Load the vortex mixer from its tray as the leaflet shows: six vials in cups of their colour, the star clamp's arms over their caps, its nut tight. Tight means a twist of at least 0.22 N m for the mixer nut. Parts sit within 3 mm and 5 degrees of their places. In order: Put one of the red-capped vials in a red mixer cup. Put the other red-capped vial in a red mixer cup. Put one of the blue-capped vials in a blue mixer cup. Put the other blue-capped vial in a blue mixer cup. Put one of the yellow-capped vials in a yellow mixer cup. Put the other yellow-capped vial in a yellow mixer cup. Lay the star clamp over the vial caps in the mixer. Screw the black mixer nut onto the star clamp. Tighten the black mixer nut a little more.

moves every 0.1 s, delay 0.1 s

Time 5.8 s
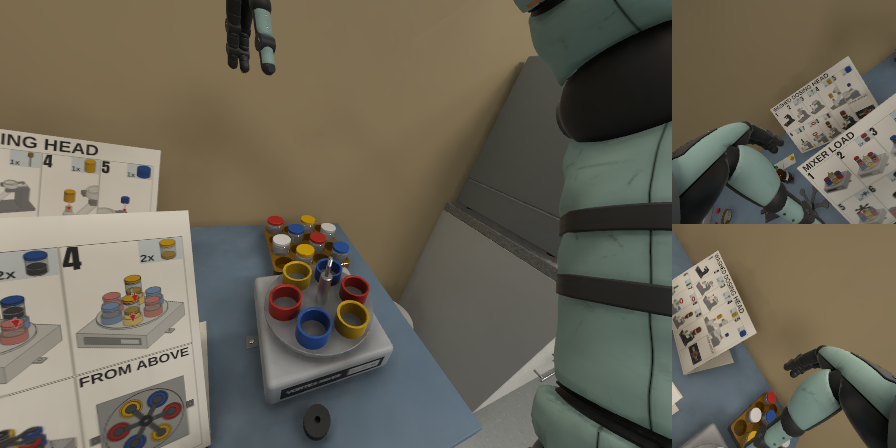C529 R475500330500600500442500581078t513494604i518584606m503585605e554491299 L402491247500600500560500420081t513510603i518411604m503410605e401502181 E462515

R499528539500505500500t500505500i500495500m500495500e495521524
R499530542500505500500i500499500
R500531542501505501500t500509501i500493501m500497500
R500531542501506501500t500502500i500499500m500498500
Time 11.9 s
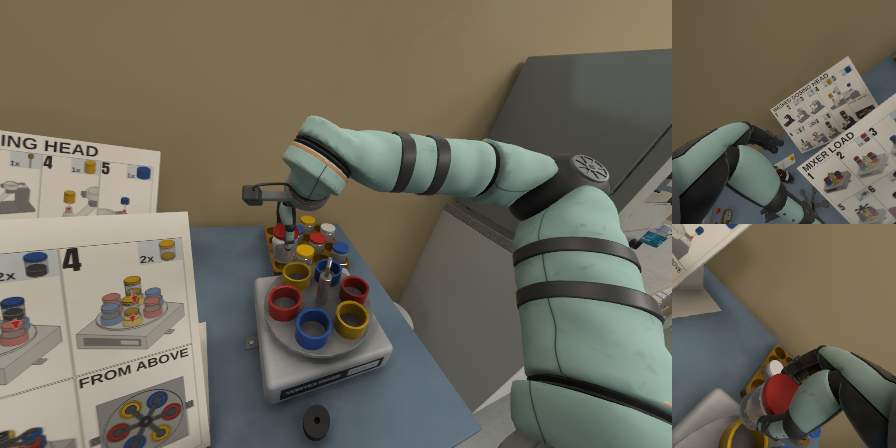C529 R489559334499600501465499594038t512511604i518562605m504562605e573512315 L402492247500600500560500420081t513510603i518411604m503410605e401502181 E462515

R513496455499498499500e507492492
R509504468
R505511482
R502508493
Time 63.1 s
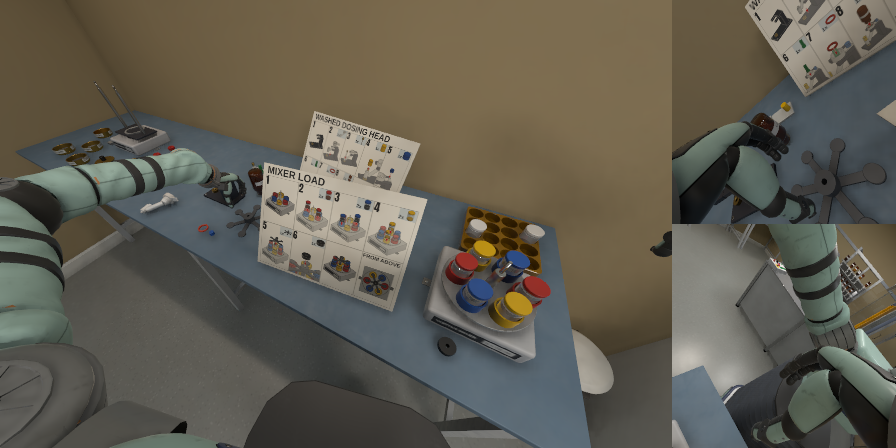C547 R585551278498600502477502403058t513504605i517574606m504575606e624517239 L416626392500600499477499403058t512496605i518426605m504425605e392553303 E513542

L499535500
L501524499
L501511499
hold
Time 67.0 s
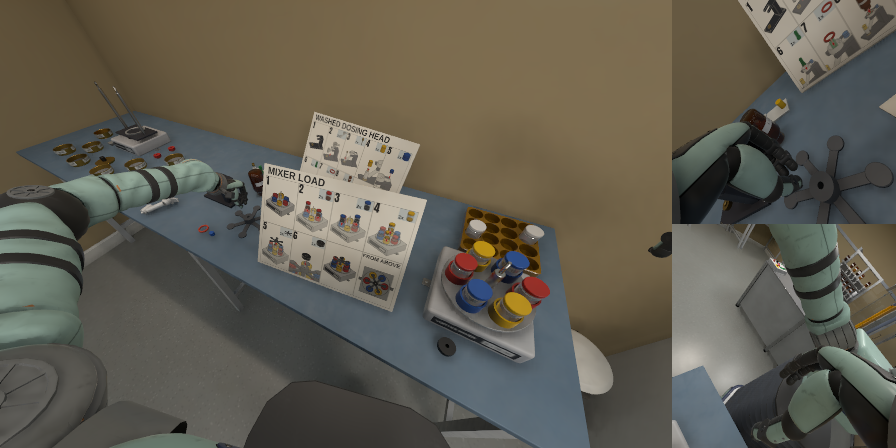C547 R585552278498600502477502403058t513504605i517574606m504575606e624517239 L417626394500600500477500403004t513470604i518455606m504453605e394555305 E513542

Lt500503500i500497500m500496500
L500501498t500509500i500487500m500489500
L500504498t500515500i500482500m500486500
L501505499t500517500i500480500m500485500
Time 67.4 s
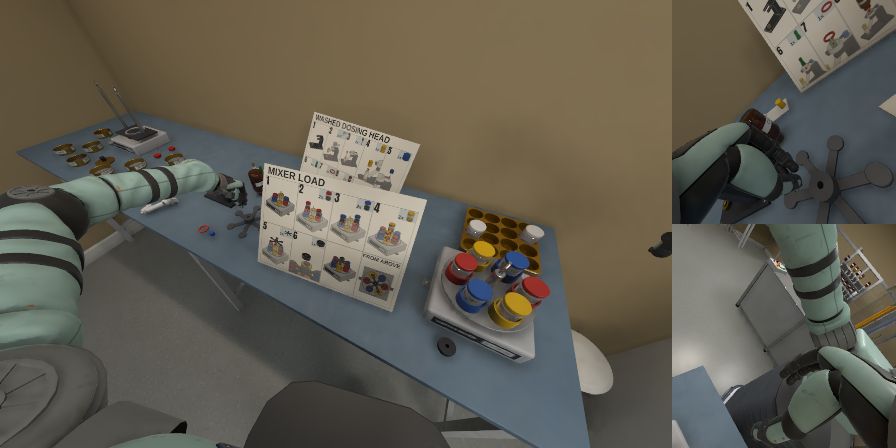C547 R585552278498600502477502403058t513504605i517574606m504575606e624517240 L417628394500600500477500403017t513476604i518446606m504446605e394556305 E513542

L501505499t500516500i500483500m500484500
L500505498
L500505498
L501505499
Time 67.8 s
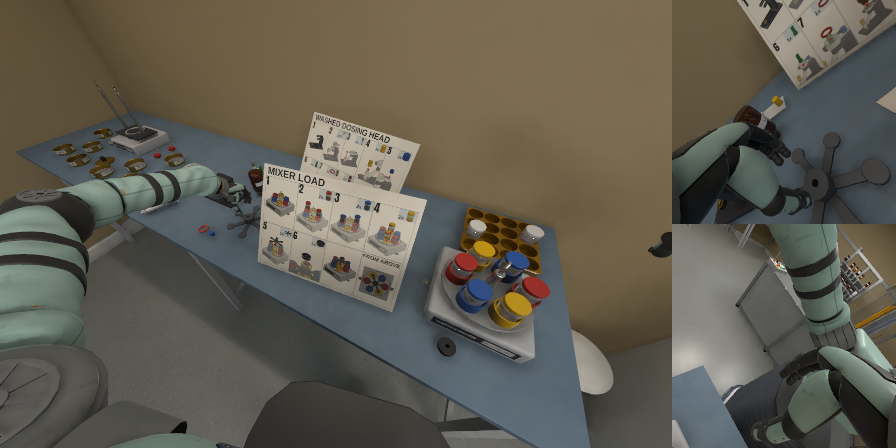C547 R585552278498600502477502403058t513504605i517574606m504575606e624517239 L417631394500600500477500403048t513491604i518430606m504430605e395558305 E513542

L501505499
L500505498
L500505498
L501505498
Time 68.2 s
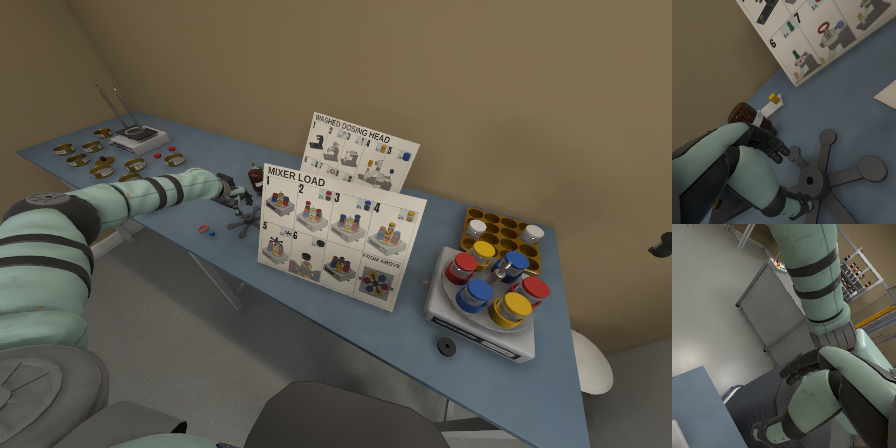C547 R585552278498600502477502403058t513504605i517574606m504575606e624517239 L417633394500600500477500403050t513492604i518430606m504430605e395560306 E513542

L501505498
hold
L500499499
hold
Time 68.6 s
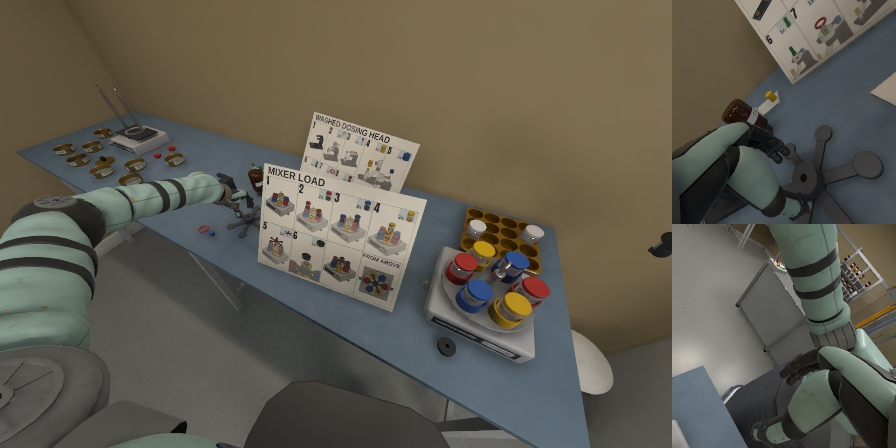C547 R585552278498600502477502403058t513504605i517574606m504575606e624517239 L417636394500600500477500403050t513492604i518430606m504430605e396561306 E513542

hold
R509500500500493500500 L500503499t500497500i500502500m500503500
R518501502500486500500 L500507499t500494500i500504500m500505500
R521501502500483499500 L500510499i500504500m500505500
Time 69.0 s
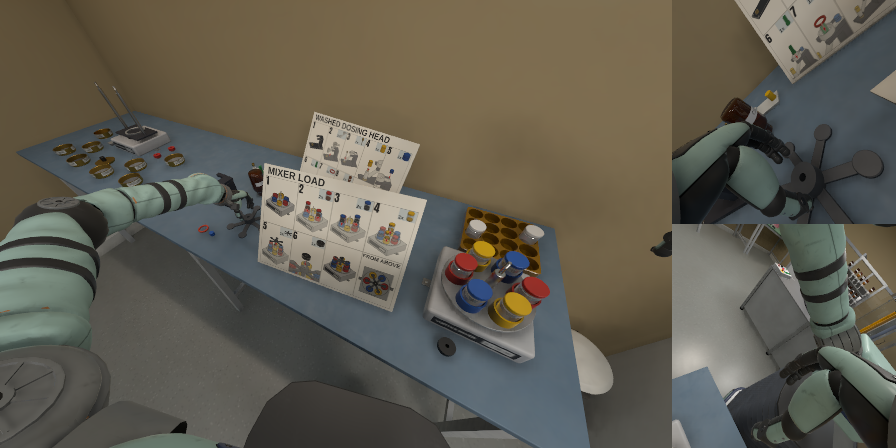C547 R590552279498600502490502400058t513504605i517574606m504575606e622514238 L417638394500600500477500403043t513488604i518432606m504433605e396562306 E513542

R523500501500482499500 L500511499500499501500t500495500i500505500m500505500
R524500501500482499500e486475494 L500509498t500496500i500505500m500505500
R524500502500482499500e487479496 L501506498500500500500t500496500i500506500m500505500
R524500502500482498500 L501503499t500496500i500506500m500505500
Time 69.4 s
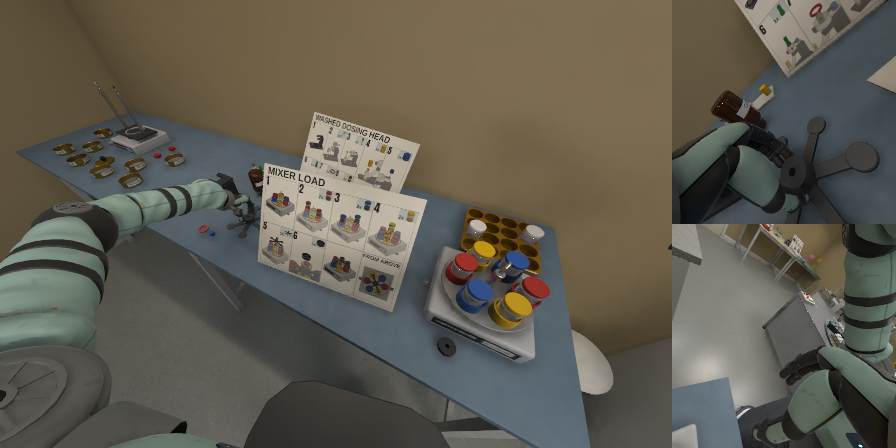C547 R600553281498600501517501402058t513504605i517574606m504575606e617504235 L417643394500600500477500403033t513484605i518438606m504439605e398565307 E514542

R524501502500482498500 Lt500496500i500506500m500505500
R524501502500481499500 Lt500501500i500501500m500505500
R524500502500481499500 Lm500503500
R522500502500483499500 Lt500491498i500507498m500502499
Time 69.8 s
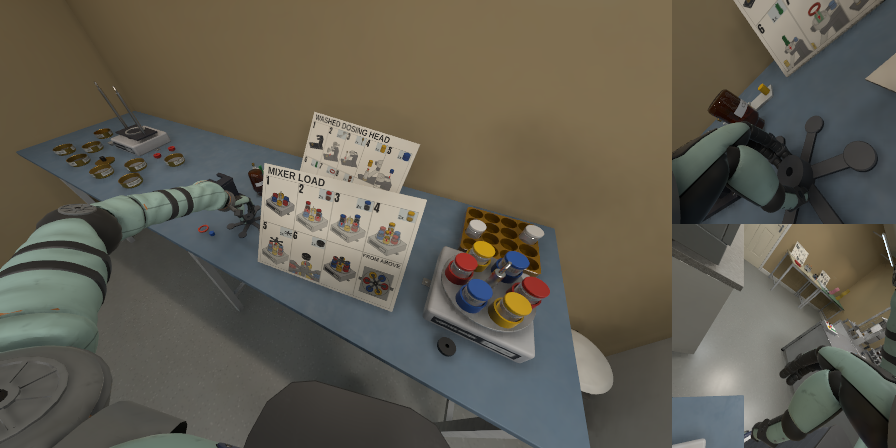C547 R609554282499600500541501409058t513504605i517574606m504575606e615500233 L417643394500600500477500403032t513485605i518440606m504443606e398565307 E513542

R518500501500486499500 L500498498t501482496i499512497m500503498
R511500500500491499500 L500492498
L500484499m500504499
L501480499t502485497
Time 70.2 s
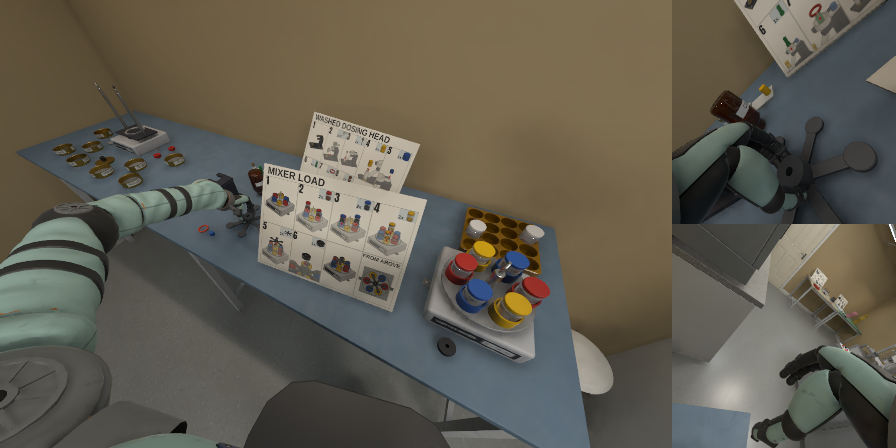C547 R614554283499600500553500415058t513504605i517574606m504575606e615500231 L417640394500600500477500403028t512483604i518441605m504443605e397563307 E513542

L501479499t502484497i500512497
L500479499t502482496i500513496m500505498
L500480498t502480495i500515496
L501480499t502479495i499515496m500506498
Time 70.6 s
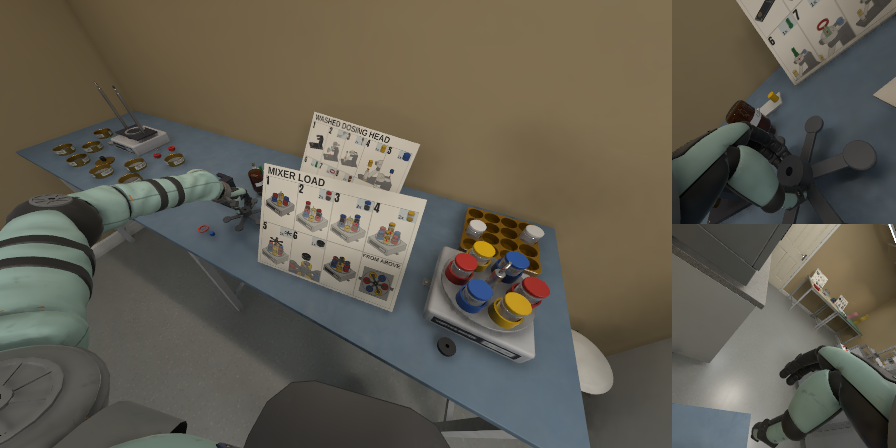C547 R614554283500600500553500415058t513504605i517574606m504575606e615500231 L417632394500600500477500403028t513483604i518441605m503443605e395558305 E513542

L501480499
L500480498
L501481498e499489500
L500480499
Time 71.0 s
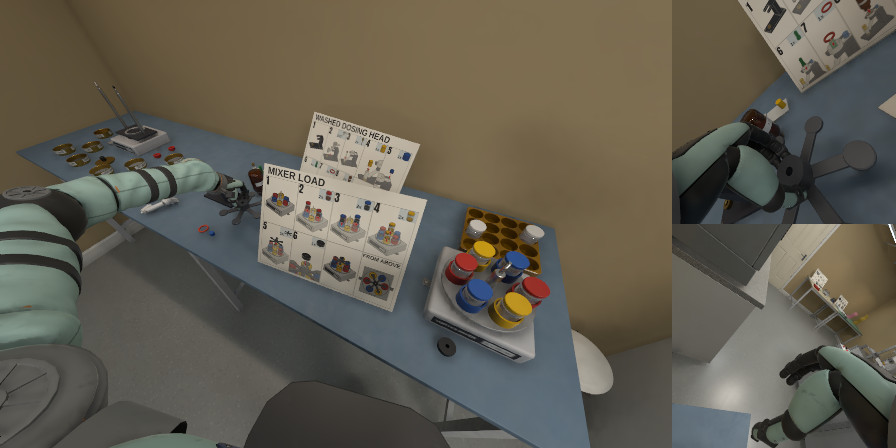C547 R614554283500600500553500415058t513504605i517574606m504575606e615500231 L417623394500600500477500403028t513482604i518441605m503443605e393554305 E513542

L501480499
L500481498
L500480499
L501479499
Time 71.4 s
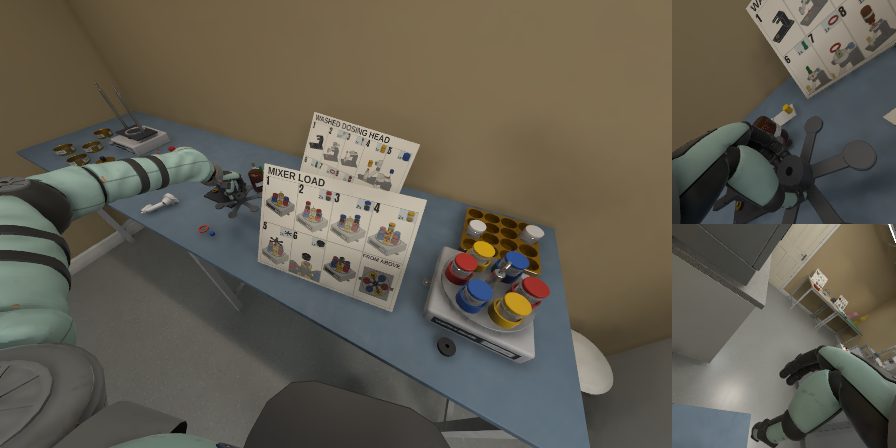C547 R614554283500600500553500415058t513504605i517574606m504575606e615500231 L417616394500600500477500403028t513482604i518441605m503443605e392550304 E513542

L500477499500501500500
L501468499
L502458498500502500500
L504450497500504500500
